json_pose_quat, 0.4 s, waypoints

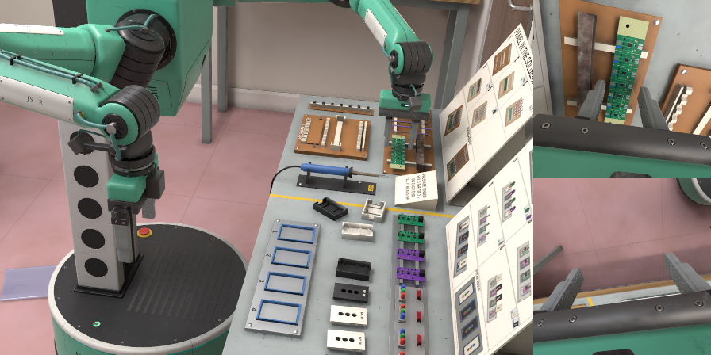R 208 -661 928, 0 0 -100, 0 100 0, 110. L 631 -49 815, 0 0 -100, -100 0 0, 44. Base. Camera 543 -1580 1621, -12 85 -52, 99 16 3
{"right": {"position": [0.208, -0.661, 0.928], "rotation": [0.001, 0.000, -1.000, -0.001], "gripper": 0.110}, "left": {"position": [0.631, -0.049, 0.815], "rotation": [0.000, -0.706, 0.709, 0.002], "gripper": 0.044}, "base": [0.000, 0.000, 0.000]}

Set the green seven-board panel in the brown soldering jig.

{"right": {"rotation": [0.001, 0.000, -1.000, 0.000]}, "left": {"position": [0.631, -0.050, 0.805]}}
